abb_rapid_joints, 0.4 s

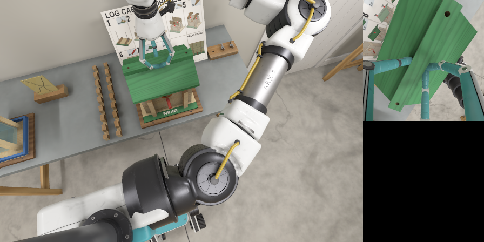R joints 113 56 -92 109 -74 101 59, 433 -205 257, 0 -1 -100, -100 8 0, 19, tips 0 -32 199, 6 7 196, -3 7 196. Torso joints 362. Base. Camera 4 -156 792, 35 -9 -93, -33 -94 -3
MoveAbsJ [112.8,55.6,-92.0,108.9,-74.0,101.1,58.9], vmax, fine, tool0;
g_MoveTo 19.3;
Set_thumb [0.0,-31.5,198.6];
Set_index [5.9,6.6,196.2];
Set_middle [-3.5,6.9,195.8];
Set_torso [361.6];
Set_base [0.0,0.0,0.0];

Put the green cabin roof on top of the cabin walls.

MoveAbsJ [111.7,56.1,-92.4,109.8,-75.1,99.9,59.0], vmax, fine, tool0;
g_MoveTo 20.9;
Set_thumb [-1.0,9.4,183.6];
Set_index [0.3,-20.4,187.6];
Set_middle [5.4,-20.1,185.8];
Set_base [0.2,0.1,0.0];
